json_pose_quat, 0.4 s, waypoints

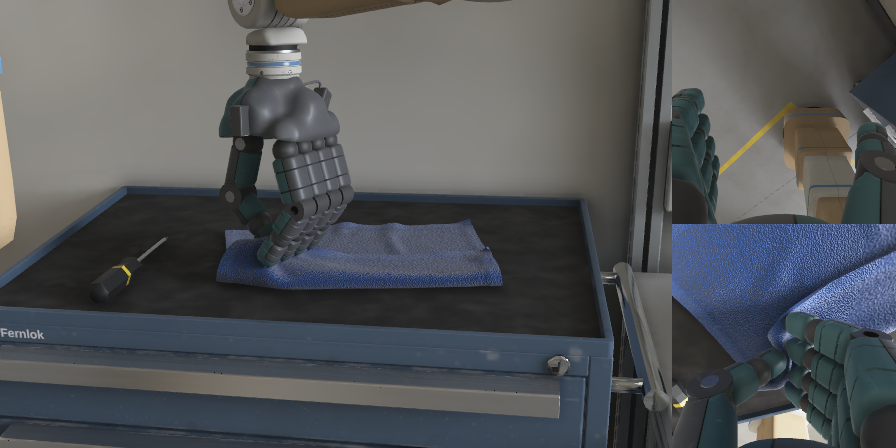R 294 -555 52, -9 7 -99, -89 -45 5, 0, tips 0 -11 176, 43 12 181, 14 12 181, -14 12 181, -43 12 181. L 652 241 98, 0 0 -100, 0 -100 0, 156, tips 0 97 180, 43 -93 183, 14 -93 183, -14 -93 183, -43 -93 183. Camera -586 -41 407, 79 -53 -32, -56 -82 -3
{"right": {"position": [0.294, -0.555, 0.052], "rotation": [0.005, -0.850, 0.523, 0.055], "gripper": 0.000, "thumb": [0.000, -0.011, 0.176], "index": [0.043, 0.012, 0.181], "middle": [0.014, 0.012, 0.181], "ring": [-0.014, 0.012, 0.181], "little": [-0.043, 0.012, 0.181]}, "left": {"position": [0.652, 0.241, 0.098], "rotation": [0.001, -1.000, 0.000, 0.001], "gripper": 0.156, "thumb": [0.000, 0.097, 0.180], "index": [0.043, -0.093, 0.183], "middle": [0.014, -0.093, 0.183], "ring": [-0.014, -0.093, 0.183], "little": [-0.043, -0.093, 0.183]}}

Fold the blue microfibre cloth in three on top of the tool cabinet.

{"right": {"position": [0.299, -0.557, 0.075], "rotation": [0.005, -0.853, 0.519, 0.054], "thumb": [0.000, 0.007, 0.167], "index": [0.043, 0.005, 0.179], "middle": [0.014, 0.005, 0.179], "ring": [-0.014, 0.005, 0.179], "little": [-0.043, 0.005, 0.179]}}
